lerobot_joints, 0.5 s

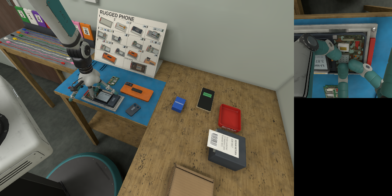R joints -26 37 126 -7 19 -23, 414 161 17, -2 -6 -100, 56 83 -6, 15, tips 0 -18 133, 113 -37 129, 10 14 133, -7 9 133, -110 -36 132. Torso joints 743. Base. Camera 235 -355 604, 47 40 -79, 69 -72 4
{"j1.pos": -25.9, "j2.pos": 37.2, "j3.pos": 126.2, "j4.pos": -7.4, "j5.pos": 18.9, "j6.pos": -23.0, "grip.pos": 9, "thumb_x.pos": 0.0, "thumb_y.pos": -17.6, "thumb_z.pos": 132.8, "index_x.pos": 112.6, "index_y.pos": -36.8, "index_z.pos": 129.4, "middle_x.pos": 9.8, "middle_y.pos": 13.6, "middle_z.pos": 132.8, "ring_x.pos": -6.9, "ring_y.pos": 9.5, "ring_z.pos": 133.1, "little_x.pos": -110.3, "little_y.pos": -35.7, "little_z.pos": 131.6, "t1.pos": 742.7, "forward.pos": 0.0, "left.pos": 0.0, "turn_left.pos": 0.0}

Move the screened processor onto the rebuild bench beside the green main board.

{"j1.pos": -26.0, "j2.pos": 34.9, "j3.pos": 127.1, "j4.pos": -6.9, "j5.pos": 20.4, "j6.pos": -23.6, "grip.pos": 0, "thumb_x.pos": 0.0, "thumb_y.pos": -13.9, "thumb_z.pos": 131.8, "index_x.pos": 108.4, "index_y.pos": -35.6, "index_z.pos": 133.6, "middle_x.pos": 7.9, "middle_y.pos": 10.7, "middle_z.pos": 132.3, "ring_x.pos": -7.6, "ring_y.pos": 9.3, "ring_z.pos": 132.3, "little_x.pos": -109.3, "little_y.pos": -35.8, "little_z.pos": 132.6, "t1.pos": 742.6, "forward.pos": 0.0, "left.pos": 0.1, "turn_left.pos": 0.0}
